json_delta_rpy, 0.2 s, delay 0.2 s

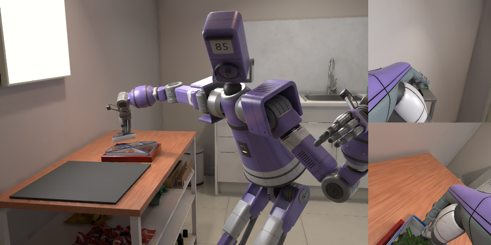R 217 -812 96, 2 1 -100, -47 -88 -2, 0, tips 17 40 124, 21 54 126, 5 52 125, -12 50 121. L 235 517 323, 78 -32 -54, -57 -71 -41, 96, tips 15 12 123, 21 -106 124, 4 -106 125, -13 -107 122. Base. Camera 991 1087 550, -52 -83 -20, -85 53 -3

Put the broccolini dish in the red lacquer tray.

{"right": {"position": {"x": 0.5, "y": -0.4, "z": -8.9}, "rotation": {"roll": 0.8, "pitch": -0.9, "yaw": -0.8}, "thumb": {"thumb_x": -1.2, "thumb_y": -0.6, "thumb_z": 0.5}, "index": {"index_x": 0.1, "index_y": -1.0, "index_z": -0.4}}}
